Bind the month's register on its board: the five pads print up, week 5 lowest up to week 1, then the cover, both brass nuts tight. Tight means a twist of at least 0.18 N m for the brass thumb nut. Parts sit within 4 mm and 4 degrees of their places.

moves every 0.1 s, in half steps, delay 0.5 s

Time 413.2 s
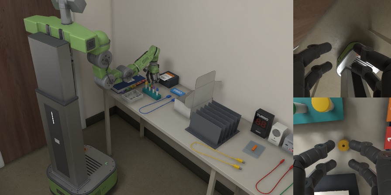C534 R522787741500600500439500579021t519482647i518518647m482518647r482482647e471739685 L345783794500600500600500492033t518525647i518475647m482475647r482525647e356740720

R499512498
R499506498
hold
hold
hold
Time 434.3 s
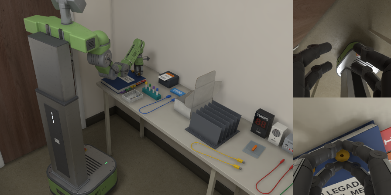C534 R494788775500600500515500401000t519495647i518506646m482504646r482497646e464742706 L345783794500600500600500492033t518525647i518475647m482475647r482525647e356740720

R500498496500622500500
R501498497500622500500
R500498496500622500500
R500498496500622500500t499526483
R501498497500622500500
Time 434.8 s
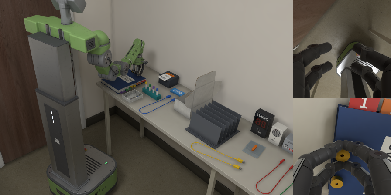C534 R494788775500600500423500436000t519496646i518506646m482504646r482498645e463739705 L345783794500600500600500492033t518525647i518475647m482475647r482525647e356740720

R501498497500624500500
R498498496502624499500
R498498496502622499500
R499498498500622500500r500534475
R499498498501622502500
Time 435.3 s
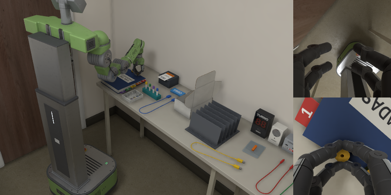C534 R494788775500600500407500538000t519496646i518506646m482505646r482498645e463734705 L345783794500600500600500492033t518525647i518475647m482475647r482525647e356740720

R501498497501624502500
R501498497500624500500
R501498497500622500500
R501498497500622500500
R501498497502622499500
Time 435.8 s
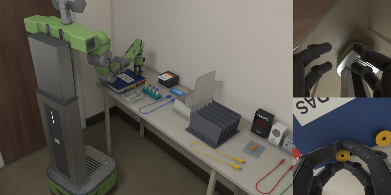C534 R494788775500600500479500598000t519496646i518506646m482505646r482498645e463730704 L345783794500600500600500492033t518525647i518475647m482475647r482525647e356740720

R501498497500624500500
R501498497500624500500
R501500497500622500500
R501498497500622500500
R501498497500618500500
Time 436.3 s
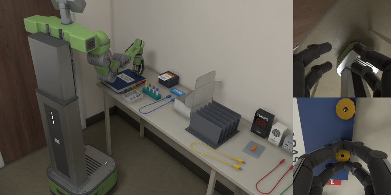C534 R494788775500600500577500564000t519496646i518506646m482506646r482499645e463724704 L345783794500600500600500492033t518525647i518475647m482475647r482525647e356740720

R501500497500610500500
R500498496500590500500m500463473
R500498496500566500500
R500500496500536500500t500524485i500467478m500465476r500530479
Rt500526483i500465476m500463474r500531477
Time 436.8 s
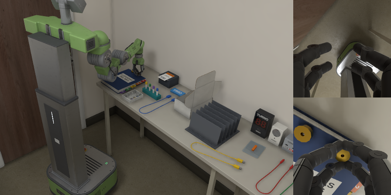C534 R494788775499600500588501453000t519496646i518506646m482506646r482499645e463719704 L345783794500600500600500492033t518525647i518475647m482475647r482525647e356740720

Ri500464475m500462473r500532476
R500498496500500500500
Rt499527482i500464474
hold
Rt500527483i500464475m500461472r500532477
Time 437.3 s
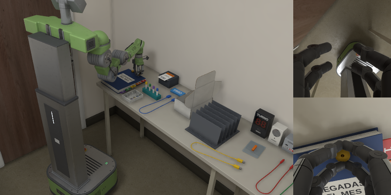C534 R494788775500600500546500411000t519496646i518506646m482507647r482500644e463719704 L345783794500600500600500492033t518525647i518475647m482475647r482525647e356740720

R500498496500492500500t500519488i500473483m500470480r500522485
R500498496500482500500t500502497i500493495m500490493r500502497
R500498496500460500500t499490500i500508500m500505498r500487502
R501498497500438500500t499489500i500510501m500507499r500486502
R501498497500412500500t500492501i500509502
R499500498500394500500t500496501r500494501
R499500498502386499500
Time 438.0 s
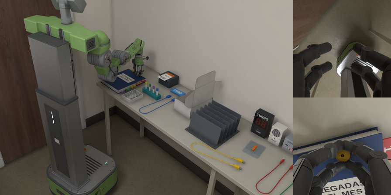C534 R494788775500600500550500413000t519495646i518506646m482508647r482499644e463719704 L345783794500600500600500492033t518525647i518475647m482475647r482525647e356740720

R499500498502384499500
R500498496500382500500
R501496497500382500500
R501498497500384500500
R499500498500384500500
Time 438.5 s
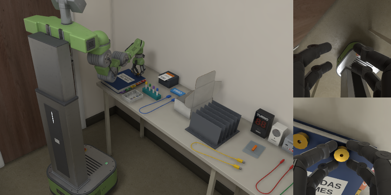C534 R494788775500600500596500473014t518485647i518515647m482515646r482485646e463722704 L345783794500600500600500492033t518525647i518475647m482475647r482525647e356740720

R499500498500384500500
R499498498500384500500
R501498497500384500500
R501498497500382500500
R501500497500382500500
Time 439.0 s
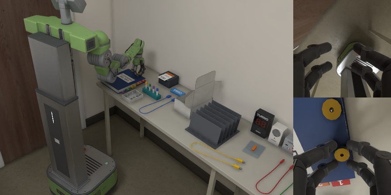C534 R494788775500600500572500569014t518485647i518515647m482515646r482485646e463727704 L345783794500600500600500492033t518525647i518475647m482475647r482525647e356740720

R499500498500384500500
R499498498500384500500
R499498498500384500500
R500498496500384500500
R500498496500384500500
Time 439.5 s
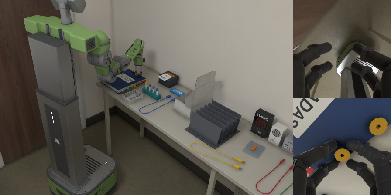C534 R494788775500600500478500597014t518485647i518515647m482515646r482485646e463731704 L345783794500600500600500492033t518525647i518475647m482475647r482525647e356740720

R499498498500382500500
R499500498500382500500
R499500498500384500500
R501498497502384499500
R501498497502384499500
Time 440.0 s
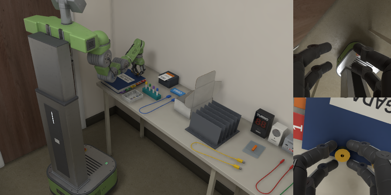C534 R494788775500600500409500541014t518485647i518515647m482515646r482485646e463733705 L345783794500600500600500492033t518525647i518475647m482475647r482525647e356740720

R500498496500384500500
R498498496500384500500
R499498498500384500500
R499498498500386500500
R499498498500394500500
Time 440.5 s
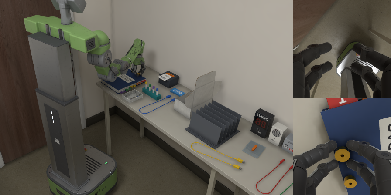C534 R494788775500600500418500443014t518485647i518515647m482515646r482485646e463737705 L345783794500600500600500492033t518525647i518475647m482475647r482525647e356740720

R501500497502414499500
R501498497502438499500
R501498497500466500500
hold
hold
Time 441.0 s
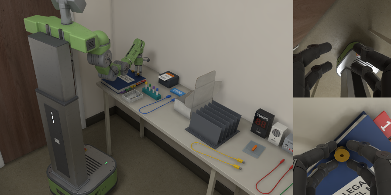C534 R494788775500600500514500401014t518485647i518515647m482515646r482485646e463740706 L345783794500600500600500492033t518525647i518475647m482475647r482525647e356740720

hold
Rt500503500i500497500m500498500r500502500
Rt500505500i500495500m500495500r500504500
Rt500505500i500495500
Rt500505500i500495500m500495500r500504500
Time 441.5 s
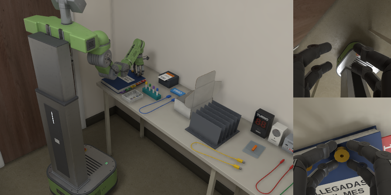C534 R494788775500600500542500409014t518485647i518515647m482515646r482485646e464742706 L345783794500600500600500492033t518525647i518475647m482475647r482525647e356740720

Rt500505500i500495500m500495500r500504500
Rt500505500i500494500m500495500r500504500
R498498496500502500500t500504500m500495500r500505500
R498498496500512500500t500501500m500499500r500505500
R501500497500528500500t500506497i500492496m500493497r500506497
R501500497500556500500t500515492i500480489m500481490r500517490
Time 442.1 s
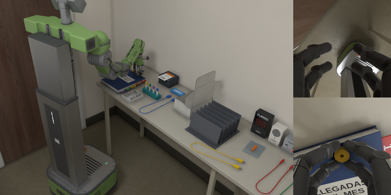C534 R494788775500600500542500409003t518491647i518510647m482510647r482489646e464742706 L345783794500600500600500492033t518525647i518475647m482475647r482525647e356740720

R500500496500582500500t500522487i500470481m500471482r500527483
R501498497502604499500t500521488i500471482m500472483
R501498497500616500500t500523487i500468480m500470481r500528482
R501496497500622500500t500525485i500466476m500467477r500531479
R501496497500622500500t500527483i500463473m500464474r500534476
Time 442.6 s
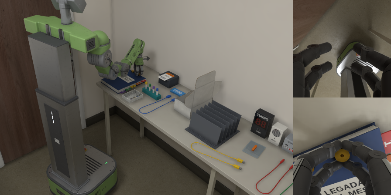C534 R494788775500600500523500403000t519494647i518505647m482506646r482494646e464742706 L345783794500600500600500492033t518525647i518475647m482475647r482525647e356740720

R501498497500622500500
R501498497500622500500t500527483
R500496496500624500500
R498498496500622500500
R501498497500622500500
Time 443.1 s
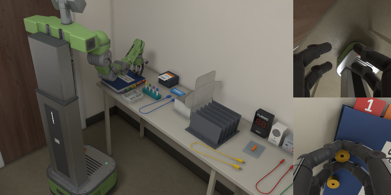C534 R494788775500600500430500428000t519495646i518505646m482505646r482495645e463739705 L345783794500600500600500492033t518525647i518475647m482475647r482525647e356740720

R501498497500622500500
R500498496502624499500
R499498498502624499500
R499498498500622500500m500466475
R499498498500622500500
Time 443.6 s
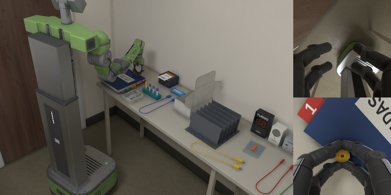C534 R494788775500600500404500527000t519496646i518505646m482505646r482495645e463734705 L345783794500600500600500492033t518525647i518475647m482475647r482525647e356740720

R501498497500622500500
R500498496501624502500
R501498497500624500500
R501498497500622500500
R499496498502622499500
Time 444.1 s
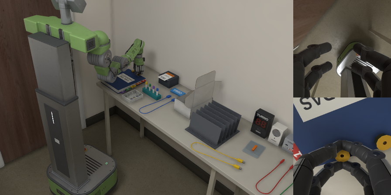C534 R494788775500600500479500598000t519497646i518504646m482503645r482497644e463729704 L345783794500600500600500492033t518525647i518475647m482475647r482525647e356740720

R500498496502622499500
R498498496500624500500
R501498497500624500500
R501498497500622500500
R501498497500622500500r500531478
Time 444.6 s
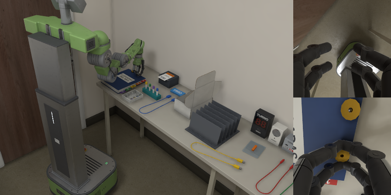C534 R494788775500600500577500564000t519497646i518504646m482504646r482497644e463723704 L345783794500600500600500492033t518525647i518475647m482475647r482525647e356740720

R499498498500618500500
R499498498500612500500
R499500498502590499500
R501500497502566499500m500463473
R501498497500536500500
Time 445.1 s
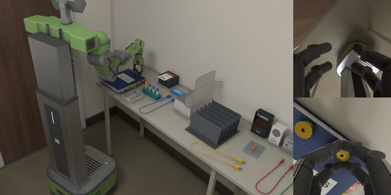C534 R494788775500600500593500462000t520496646i518504646m482505646r482498644e463719704 L345783794500600500600500492033t518525647i518475647m482475647r482525647e356740720

R499498498t499524485i500465476m500465476r500528481
R499498498500502500500t499519489i500471482m500472482r500522487
hold
Ri500472482r500521487
R499500498500494500500t499512493i500480488m500479488r500514492
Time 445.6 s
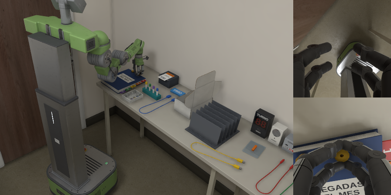C534 R494788775500600500546500411000t520496646i518505647m482506647r482498644e463719704 L345783794500600500600500492033t518525647i518475647m482475647r482525647e356740720

R501500497500484500500t499499498i500496496m500495496r500499499
R501498497500462500500t499490500i500508499m500507499r500489502
R499498498500438500500t499490501i500510501m500508500r500488503
R499498498500412500500i500509501
R499500498500394500500
R501498497500384500500t500499500m500502500
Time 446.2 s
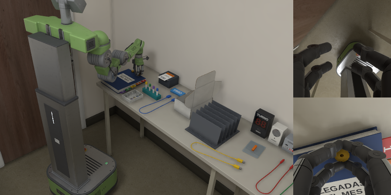C534 R494788775500600500547500412000t520496646i518505647m482507647r482497644e463719704 L345783794500600500600500492033t518525647i518475647m482475647r482525647e356740720

R500500496500384500500
R500500496500384500500
R499500498501384502500
R499498498501382502500
R501498497500382500500
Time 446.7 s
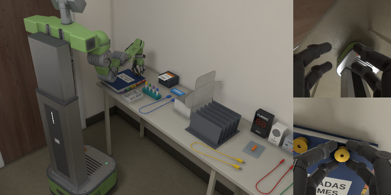C534 R494788775500600500589500454013t518485647i518514646m482514647r482485647e463721704 L345783794500600500600500492033t518525647i518475647m482475647r482525647e356740720

R501498497500384500500
R499498498500384500500
R501498497500384500500
R498500496500384500500
R499498498500384500500
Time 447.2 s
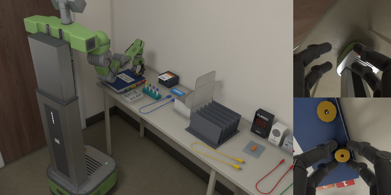C534 R494788775500600500579500561014t518485647i518515646m482515647r482485647e463726704 L345783794500600500600500492033t518525647i518475647m482475647r482525647e356740720

R499500498500382500500
R501498497500382500500
R501498497500384500500
R501498497500384500500
R499498498500384500500
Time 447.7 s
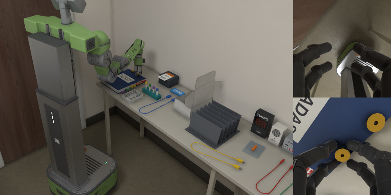C534 R494788775500600500489500599014t518485647i518515646m482515647r482485647e463730704 L345783794500600500600500492033t518525647i518475647m482475647r482525647e356740720

R498500496500384500500
R498498496500382500500
R501498497500382500500
R501498497500384500500
R501500497500384500500
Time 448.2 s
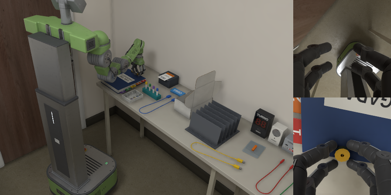C534 R494788775500600500409500541014t518485647i518515646m482515647r482485647e463734705 L345783794500600500600500492033t518525647i518475647m482475647r482525647e356740720

R499500498500384500500
R499498498500384500500
R499498498500384500500
R501498497500386500500
R499498498500394500500
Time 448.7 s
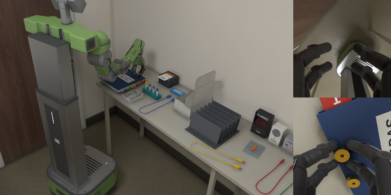C534 R494788775500600500418500443014t518485647i518515646m482515647r482485647e463737705 L345783794500600500600500492033t518525647i518475647m482475647r482525647e356740720

R500498496500414500500
R501498497501438502500
R501498497501466502500
R499498498
hold
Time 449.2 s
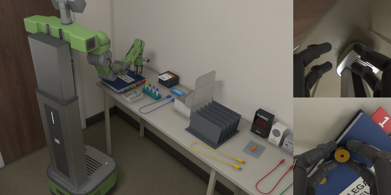C534 R494788775500600500505500400014t518485647i518515646m482515647r482485647e463740706 L345783794500600500600500492033t518525647i518475647m482475647r482525647e356740720

hold
hold
Rt500503500i500498500m500497500r500503500
Rt500505500i500496500m500495500r500505500
Rt500505500i500496500r500505500
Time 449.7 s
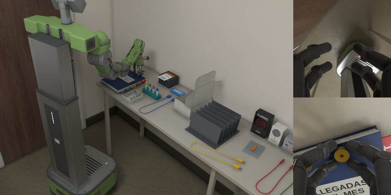C534 R494788775500600500542500409014t518485647i518515646m482515647r482485647e464742706 L345783794500600500600500492033t518525647i518475647m482475647r482525647e356740720

Rt500505500i500496500m500495500r500506500
Rt500505500i500495500m500495500r500506500
Rt500505500m500495500r500506500
R501498497502502499500t500502500i500495500m500495500
R501498497500512500500t500500499i500495500m500499500
R500500496500528500500t500511495i500485493m500484492r500517492
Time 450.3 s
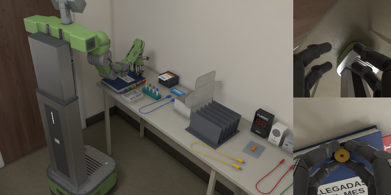C534 R494788775500600500542500409006t518490647i518512646m482511647r482489647e464742706 L345783794500600500600500492033t518525647i518475647m482475647r482525647e356740720

R501500497500556500500t500520489i500475485m500473484r500528483
R501500497500582500500t500521489i500473483m500471482r500529481
R501498497500604500500t500522487i500471481m500469480r500532479
R501498497500616500500t500524485i500468478m500466477r500534476
R500496496500620500500t499524484i500467476m500466475r500535474
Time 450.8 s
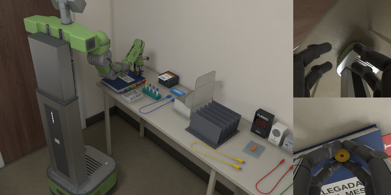C534 R494788775500600500533500406000t519493646i518506647m482507647r482494647e464742706 L345783794500600500600500492033t518525647i518475647m482475647r482525647e356740720

R500496496500622500500
R501498497500622500500
R501498497500622500500
R500498496500622500500
R501498497500624500500t500524484
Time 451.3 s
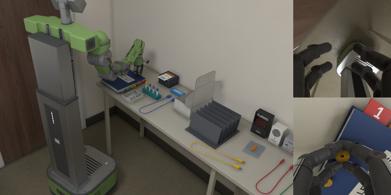C534 R494788775500600500448500415000t519497645i518504645m482504645r482497645e463740705 L345783794500600500600500492033t518525647i518475647m482475647r482525647e356740720

R501498497500624500500
R500498496500624500500
R500498496500622500500
R501498497500622500500
R499498498500622500500
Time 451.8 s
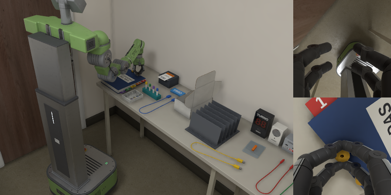C534 R494788775500600500400500506000t519497645i518504645m482504645r482497645e463735705 L345783794500600500600500492033t518525647i518475647m482475647r482525647e356740720

R498498496500624500500
R501498497502624499500
R501498497502622499500
R501498497500622500500
R501498497501622502500
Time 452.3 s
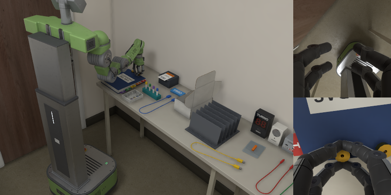C534 R494788775500600500449500586000t519497645i518504645m482504645r482497646e463731704 L345783794500600500600500492033t518525647i518475647m482475647r482525647e356740720

R501498497502622499500
R500498496502624499500
R498498496500624500500
R501498497500622500500
R501498497500622500500
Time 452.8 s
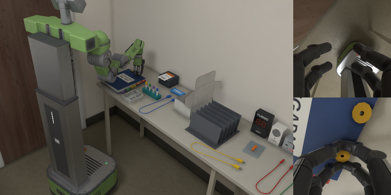C534 R494788775500600499552500585000t519497645i518504645m482504645r482498645e463726704 L345783794500600500600500492033t518525647i518475647m482475647r482525647e356740720

R501498497500622500500
R501498497500620500500
R499498498502612499500
R499498498502590499500
R499498498500566500500
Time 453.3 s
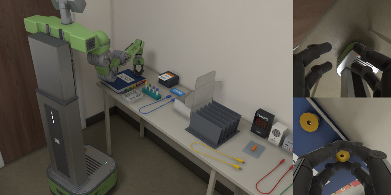C534 R494788775500600500599500483000t519497645i518504645m482504645r482497646e463719704 L345783794500600500600500492033t518525647i518475647m482475647r482525647e356740720

R501498497500536500500t499523486i500469479m500467478r500532477
Rt499518490i500475485m500473484r500526484
hold
R499498498500500500500
hold
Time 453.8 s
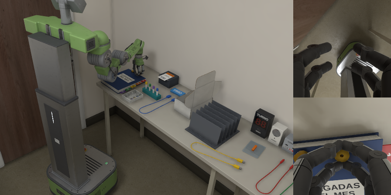C534 R494788775500600500551500414000t519496645i518505645m482505646r482497646e463719704 L345783794500600500600500492033t518525647i518475647m482475647r482525647e356740720

hold
R501498497500494500500i500475485m500474484r500525484
R501498497500484500500t499512493i500483490m500481489r500517489
R501498497500462500500t499499498i500498497m500497497r500501497
R501498497500438500500t499490501i500508501m500509501r500489501
R501498497500412500500t499490501i500509502m500512502r500487502
R501498497501396502500m500513502r500488502
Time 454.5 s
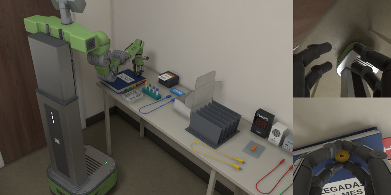C534 R494788775500600500545500411000t519495646i518505645m482505646r482497646e463719704 L345783794500600500600500492033t518525647i518475647m482475647r482525647e356740720

R499500498501388502500i500505501m500506501
R499500498500384500500r500498500
R498500496500384500500
R498498496500384500500
R500500496500384500500r500501500
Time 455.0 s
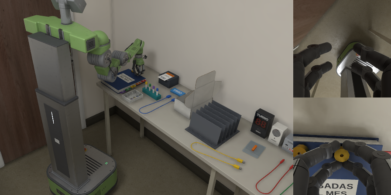C534 R494788775500600500584500445010t518486646i518512646m482512646r482488646e463721704 L345783794500600500600500492033t518525647i518475647m482475647r482525647e356740720

R501498497500386500500
R501500497500386500500
R500498500501384502500
R499500498500384500500
R501498497500386500500
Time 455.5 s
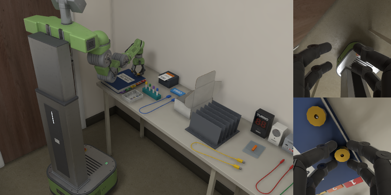C534 R494788775500600500595500533014t518485647i518515647m482516647r482484647e463725704 L345783794500600500600500492033t518525647i518475647m482475647r482525647e356740720

R498498496500386500500
R499498498500384500500
R501498497500384500500
R501498497500384500500
R501498497500386500500
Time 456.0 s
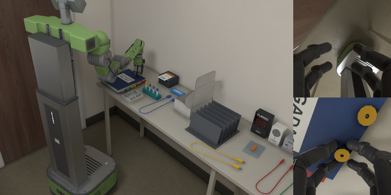C534 R494788775500600500512500599015t518485647i518515647m482516647r482485647e463730704 L345783794500600500600500492033t518525647i518475647m482475647r482525647e356740720

R499500498500386500500
R499500498500384500500
R498500496500384500500
R500498496500384500500
R501498497500386500500
